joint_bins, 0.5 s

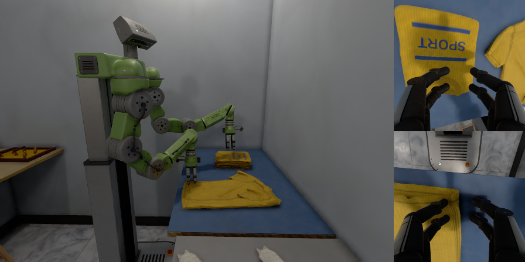R joints -54 -19 51 78 120 145 83, 294 86 17, 1 -5 -100, -6 100 -5, 41, tips 18 -28 146, 18 28 146, -18 28 146, -18 -28 146. L joints 20 11 57 44 128 153 -174, 557 316 130, 2 -21 -98, -8 -98 21, 38, tips 18 27 146, 18 -26 147, -18 -27 147, -18 27 147. Torso joints 680. Base. Camera 314 -956 563, 1 97 -24, 100 -2 -1

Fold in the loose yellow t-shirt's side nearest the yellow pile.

128 128 125 129 130 125 130 56 128 128 129 128 129 128 128 130 128 128 126 128 128 128 128 128 128 128 128 77 128 128 128 128 128 128 128 128 128 128 128 128 128 128 128 128
